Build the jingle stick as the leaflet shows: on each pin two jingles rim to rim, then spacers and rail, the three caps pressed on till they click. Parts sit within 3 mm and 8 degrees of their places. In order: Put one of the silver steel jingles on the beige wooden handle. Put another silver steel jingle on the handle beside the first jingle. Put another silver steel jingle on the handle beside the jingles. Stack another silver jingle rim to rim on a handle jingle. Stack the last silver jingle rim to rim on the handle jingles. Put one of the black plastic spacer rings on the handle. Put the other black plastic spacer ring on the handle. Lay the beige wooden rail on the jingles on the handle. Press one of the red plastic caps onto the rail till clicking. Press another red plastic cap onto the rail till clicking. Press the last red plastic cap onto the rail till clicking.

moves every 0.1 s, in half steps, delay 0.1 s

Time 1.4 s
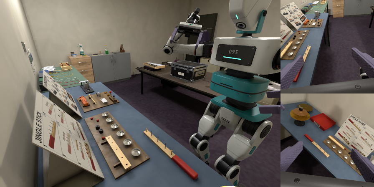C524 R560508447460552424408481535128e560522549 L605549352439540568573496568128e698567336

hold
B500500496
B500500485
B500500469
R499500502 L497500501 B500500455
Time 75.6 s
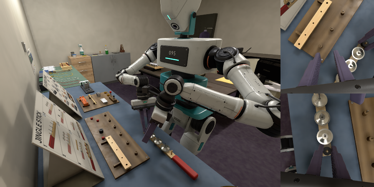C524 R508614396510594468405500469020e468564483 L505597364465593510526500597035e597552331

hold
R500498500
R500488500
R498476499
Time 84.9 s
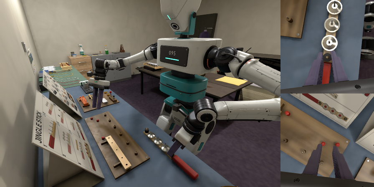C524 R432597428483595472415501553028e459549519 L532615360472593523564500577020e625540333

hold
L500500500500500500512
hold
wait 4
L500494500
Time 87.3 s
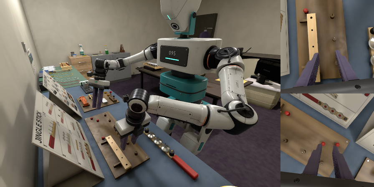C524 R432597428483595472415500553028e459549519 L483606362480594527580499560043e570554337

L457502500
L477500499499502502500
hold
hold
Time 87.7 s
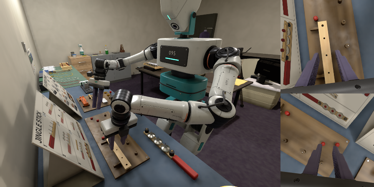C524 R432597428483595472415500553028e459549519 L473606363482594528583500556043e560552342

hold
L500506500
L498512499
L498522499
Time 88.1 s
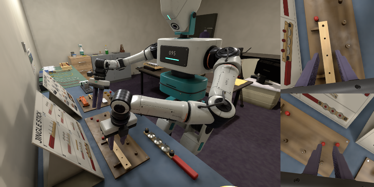C524 R432597428483595472415501553028e459549519 L473607363481594528583500556043e560552342

L498528499
L497528501
L500524500
L500518500
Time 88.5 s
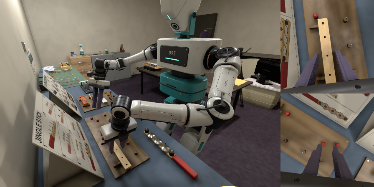C524 R432597428483595472415501553028e459549519 L472612362481594528583500556043e560554343

L500512500
hold
L500502500
L500500500500500500476
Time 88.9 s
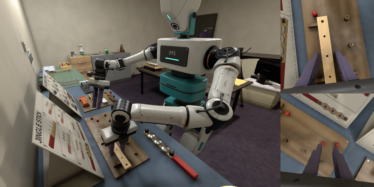C524 R432597428483595472415501553028e459549519 L472615363481594528583500556043e560555343

hold
hold
hold
hold
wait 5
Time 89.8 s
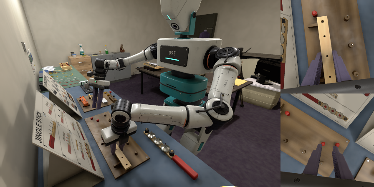C524 R432597428483595472415501553028e459549519 L472615363481594528583500556028e560555343

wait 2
R501510496 L500490500
R502522489 L500476500
R502538482 L503460499
R503546478 L511452502
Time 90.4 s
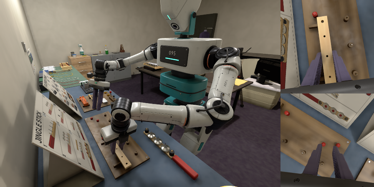C524 R432599427483595472415500553028e459550518 L472612363481594528583500556028e560554343

R502540482 L532458507
R502526489499500502500 L555474511
R501512496 L580490517
L594500522
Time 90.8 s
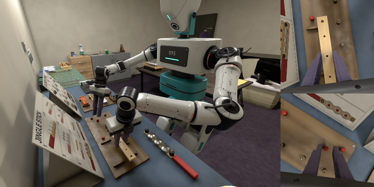C524 R432608424483595472415500553028e460553515 L479604364481594527582501557028e566552339

L601506522
L601506522
L594504522
L583504520501502498500
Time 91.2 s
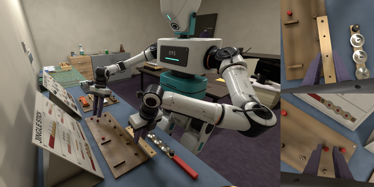C524 R432608423483594472415500553028e460554515 L500604368480594527582501557028e585554333

L559504513
L536502507
R500500500 L517502504
hold
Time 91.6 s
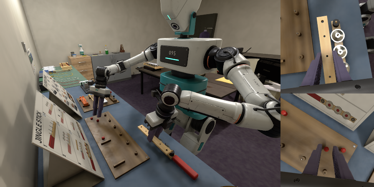C524 R432608423483594472415500553028e460554515 L514605371481594527583501556028e598552331

hold
hold
R500504500 L502500504
R500510500 L509500508
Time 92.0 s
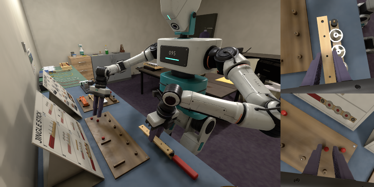C524 R432608423483594472415500553028e460554515 L514605372481594528583500556028e598552331

R500522500 L516502516
R500528500 L520504521
R502528501 L522506524
R500524500 L522508522
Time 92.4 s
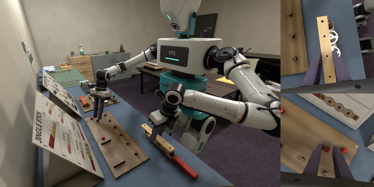C524 R432613423483594472415500553028e461555515 L518606375481594527583501556028e600552331

R500518500 L513510513
R501512498500500500472 L506514506
L501518503
R500502500 L500522500
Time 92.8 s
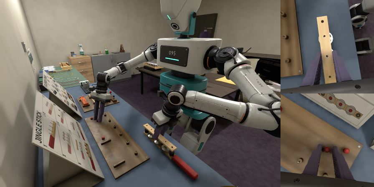C524 R433616423483595472415500553025e462557515 L520609378481594527583500556028e602553332

L500520500
L500514500
L500508500
L500502500
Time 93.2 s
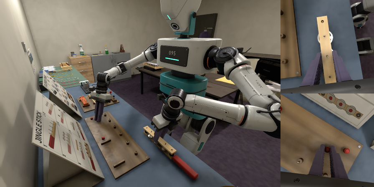C524 R433616423483594472415500553014e462557515 L520612378481594528583500556028e603554332

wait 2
R500490500 L500500500500498500512
R500478500 L500498500
R503460499 L500488500
R507448497 L501476498
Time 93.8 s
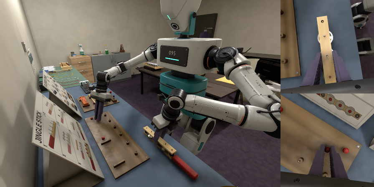C524 R433614423483594472415500553014e461556515 L520612378481594527582500557033e603554332

R521450490500496500500 L500462493500498500500
R539464481500494500500 L499454483500492500488
R562480469501490498500 L500462464500480500500
R582490461501486498500 L501476445502470501500
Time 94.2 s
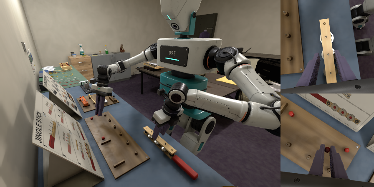C524 R437604421483594471414500551014e460553514 L520605376480594527581501559040e603551331

R591498457500486500500 L500484435502466501500
R592500456500486500500 L501488431502464501500
R595502455500484500500 L501488431502462501500
R595500455500484500500 L501486431501462503500
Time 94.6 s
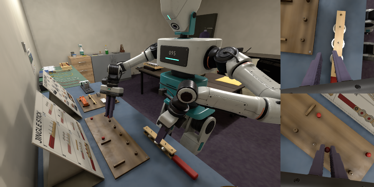C524 R456603412486594470409500542014e460556506 L520600363473594522564500577028e611546330

R595500455501484498500 L500488435499466502500
R593500454501484498500 L501490441500470500500
R593500454498484499500 L500492457500478500500
R595500455498484499500 L501496474500486500500
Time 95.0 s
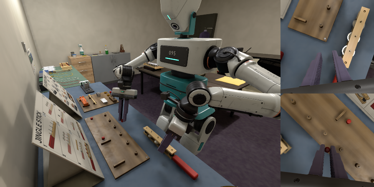C524 R477603402490595469405500531014e462559492 L520598349468593515542500591028e617542330

R595500455500484500500 L499498487
R593498454500486500500 L501500496499498502500
R592500456500486500500 L500500500
R594500457498484499500 L500500500500500500500
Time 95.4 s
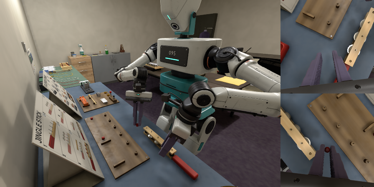C524 R498603393493595468402500520014e468560477 L520597345466593513536500593028e618541330

R587500460498486499500
R575500463498488499500
R554500473498490499500
R533498486500494500500
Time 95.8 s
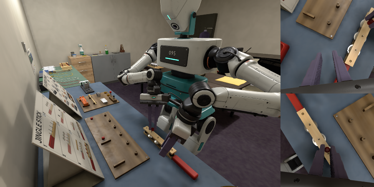C524 R516603384497595468400500510014e475561464 L520597345466593513536500593028e618541330

R514500493
hold
R500500500
hold
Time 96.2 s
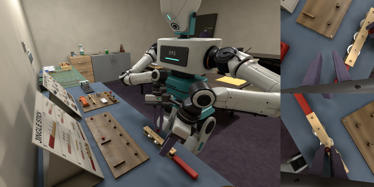C524 R521603382498595468400500507014e478560460 L520597345466593513536500593028e618541330

hold
R499502494
R499506487
R499510480
R500514478
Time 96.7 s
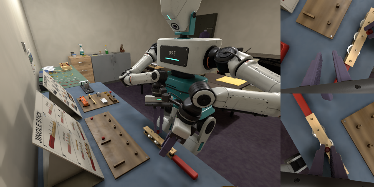C524 R521604380498595468400500507014e478560460 L520597345466593513536500593028e618541330

R500516486
R501516496
R500514500
R500514500
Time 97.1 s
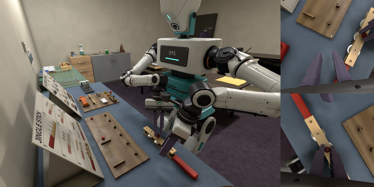C524 R521607377498595468400500507014e480561459 L520597345466593513536500593028e618541330

R500514500
R500512500
R500514500 L500500500
R500514500
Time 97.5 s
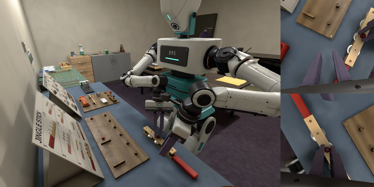C524 R521609377497594467400500507014e480562459 L520597345466593513536500593028e618541330

R500514500
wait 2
R500508500
R500502500503500499513e504506501
hold
R500502500500500500500
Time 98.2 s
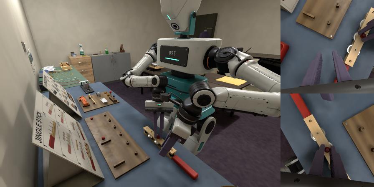C524 R521609377498594467400500507014e480562459 L521597345466593513536500593028e618541330

hold
hold
hold
R500498500 L499500502
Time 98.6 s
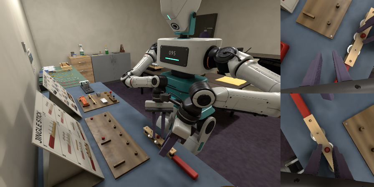C524 R521609377498594467400500507027e480563459 L520597345466593513536500593028e618541330

R500486500 L487502508
R497474501 L470506516
R487464506500502500500 L447508529
R471460514500504500500 L426510542
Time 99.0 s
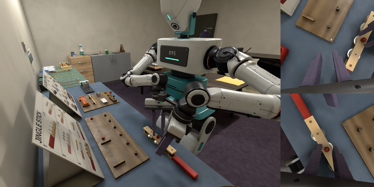C524 R520605378498594467400500507027e480562459 L516598348466593513536500593028e614543330

R443472532500510500500 L416514550
R418486544500514500500 L413514550
R405494549500514500500 L412512549
R405496549500514500500 L412512549
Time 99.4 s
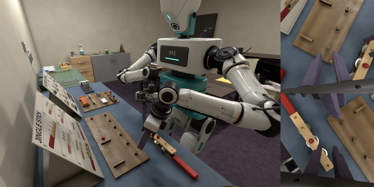C524 R506600385495594467401500515027e473559466 L498601358467593513536500593028e594552331

R405498549500516500500 L415514549
R403498551502516501500 L415514549
R403498551502516501500 L415512549
R403496551500516500500 L415512549
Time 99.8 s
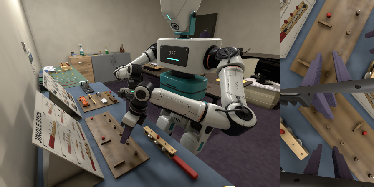C524 R485599396491594468404500526027e465558482 L479604369467594513536500593028e574557338

R405496552500514500500 L412512549
R403498551500516500500 L415514549
R403498551500516500500 L422512544
R403498551502516501500 L431510538
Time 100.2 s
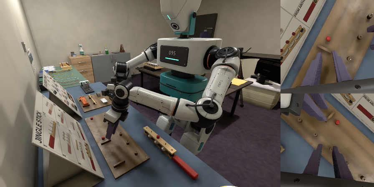C524 R464599407488594469407500537027e460555498 L460607380467594513536500593028e555557348

R403496551502516501500 L451508527
R403496551500516500500 L470504516
R403496551500514500500 L487502506
R405498552500514500500
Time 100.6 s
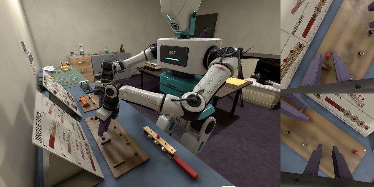C524 R443598418484594471412500548027e459552510 L451608385467594513536500593028e545555356

R411496546500514500500
R422498541501514503500
R441498530501510503500
R463498519500506500500
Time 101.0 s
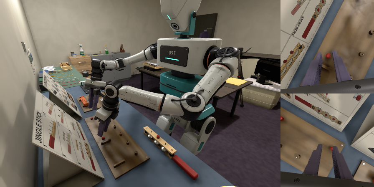C524 R424597428481594473417500557027e459549516 L450608385466593513536500593028e545555356

R484498509
hold
R500500500
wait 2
L500504500
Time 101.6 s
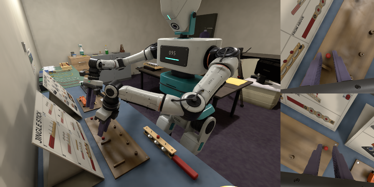C524 R421597430481594473418500558027e458548517 L451608385466593513536500593028e545555356

L500510500
L500520500
L500528500
L502528501
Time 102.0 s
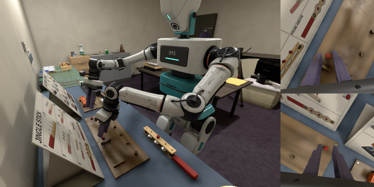C524 R421597430481594473418500558027e458548517 L451610385466593513536500593028e545556356

L502524501
L500518500
L500512500
hold
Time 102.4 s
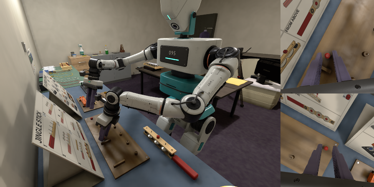C524 R421597430481594473418500558027e458548517 L451615385466593513536500593028e546558357

hold
L500500500500500500472
hold
hold
hold
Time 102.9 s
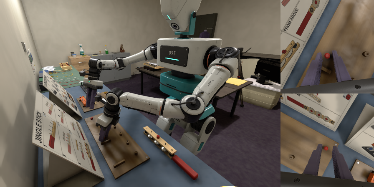C524 R421597429481594473418500558027e458548517 L451616385466593513536500593022e546558357

hold
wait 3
R500510500 L500490500
R500522500 L500478500
R500538500 L501460498
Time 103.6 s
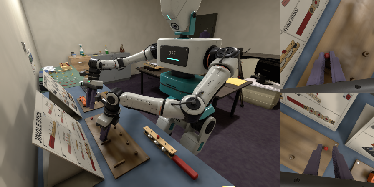C524 R421598429481594473418500558027e459549517 L451615385466593513536500593014e546558357

R500548500 L506450499
R500540500 L522452496
R500524500499500502500 L542464492
R500510500 L566480484501498498500
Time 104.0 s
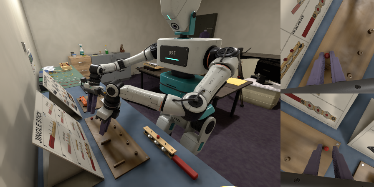C524 R421606430481594473418500558027e460552518 L453606385466593512536501593014e547555354

R500504500 L584492479501498498500
L593498476
L599500477501498498500
L599500477
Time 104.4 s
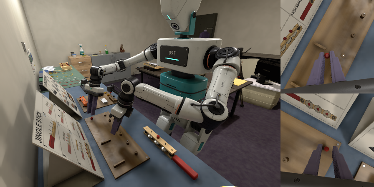C524 R421608429481594473418500558027e460552518 L470603380466593512535501594014e561557344

L599502477501498498500
L600502476
L600502476501498498500
L598502476
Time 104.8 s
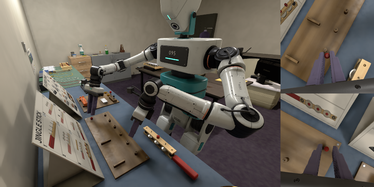C524 R421608429481594473418500558027e460552518 L491603375465593512533501594014e581557336

L598502476
L599500477501498498500
L599500477
L591500479499498497500
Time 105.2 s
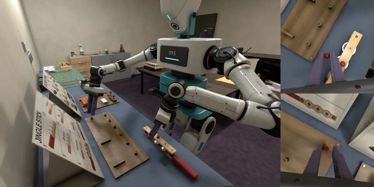C524 R421608429481594473418500558027e460552518 L513603370465593511532500595014e604551331

L578500480
L555502486
L533500491
L515500496
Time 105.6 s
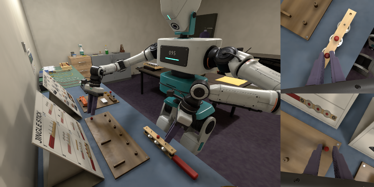C524 R421608429481594472418500558027e460552518 L530603366466593511531500595014e623540332

hold
hold
R500504500 L493504503
R500510500 L488508504
